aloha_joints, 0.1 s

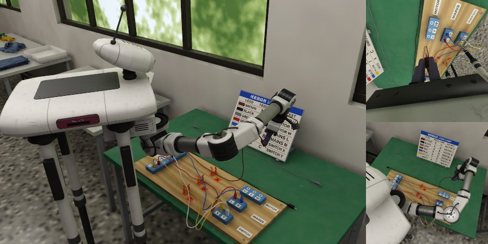R joints 58 106 -81 87 -59 105 70, 719 -84 314, -23 16 -96, -58 -82 0, 12. Torso joints 675. Base. Camera 116 -1170 1080, 18 86 -48, 97 -23 -5
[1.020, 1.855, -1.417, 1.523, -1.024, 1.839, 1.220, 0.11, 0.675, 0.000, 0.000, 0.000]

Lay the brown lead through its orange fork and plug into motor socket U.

[1.034, 1.839, -1.469, 1.562, -0.884, 1.837, 1.230, 0.00, 0.674, 0.000, 0.000, 0.000]
